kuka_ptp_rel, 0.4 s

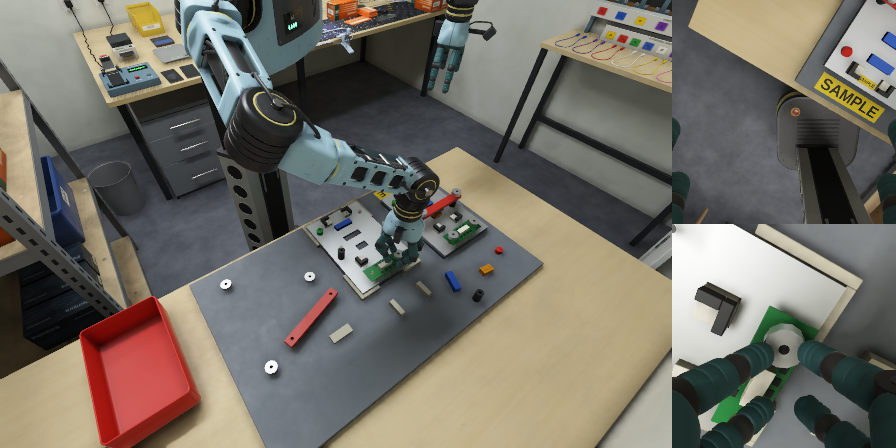R joints 68 42 -103 82 73 -65 50, 476 -247 75, -1 -9 -100, 100 -4 -1, 12, tips 18 -13 131, 19 15 131, -19 14 131, -19 -14 131. L joints 96 52 -97 113 -87 87 -29, 435 183 315, 0 0 -100, 0 -100 0, 112, tips 19 66 131, 19 -66 131, -19 -66 131, -19 66 131. Torso joints 867. Base. Camera 550 -733 716, -29 60 -75, 91 42 -1

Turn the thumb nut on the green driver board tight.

R: PTP_REL {A1 -3.22, A2 0.26, A3 4.64, A4 -0.40, A5 2.13, A6 -2.20, A7 47.75}
R: GRIP(13.1)
R: SET_index({index_x 0.0, index_y -1.3, index_z -0.1})
L: PTP_REL {A1 -0.06, A2 -0.04, A3 -0.04, A4 -0.06, A5 -0.06, A6 -0.07, A7 -0.02}
